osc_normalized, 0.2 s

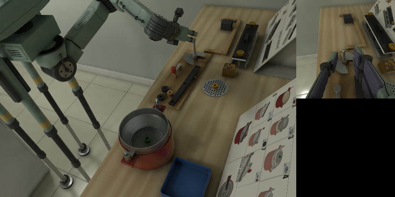R 719 254 168, 26 75 -61, 95 -32 0, 33. Base. Camera 912 -608 728, -32 62 -71, 94 30 -16

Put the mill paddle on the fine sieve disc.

[0.008, 0.073, -0.054, 0.042, 0.000, 0.048, 0.44, 0.000, 0.000, 0.000]
